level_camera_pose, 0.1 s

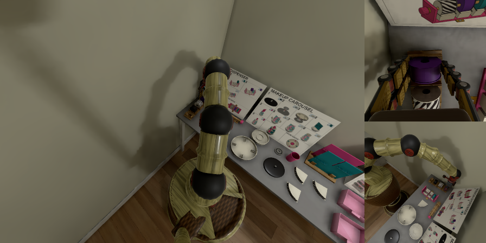R 187 884 825, 0 100 0, 76 0 -65, 57. Base. Camera 932, 0 83 55, 100 0 0
R547721456500600500576500435057 B500500500

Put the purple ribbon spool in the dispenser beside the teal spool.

R547716456500600500576500435053
